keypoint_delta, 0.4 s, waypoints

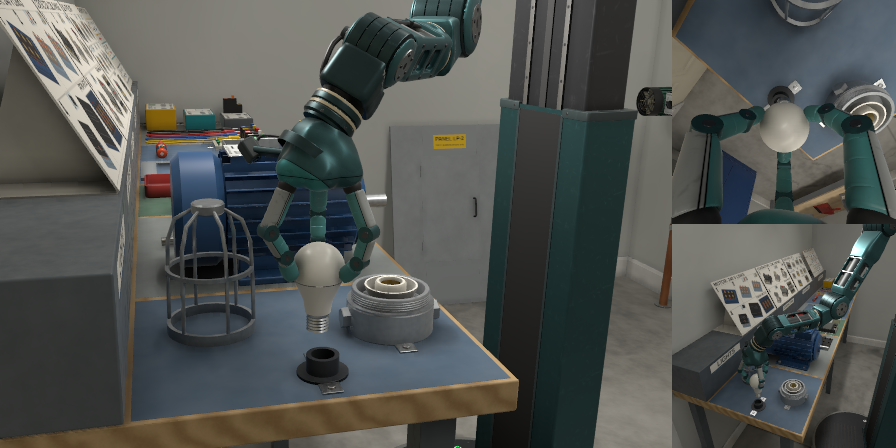R -16 259 759, -1 100 0, 85 1 53, 52, tips 0 -34 152, 30 17 152, -30 17 152. Base. Camera 387, 0 27 96, 100 -2 0

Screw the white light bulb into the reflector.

R462464558514500507487499494t500511497i484491494m515492495 B500500500
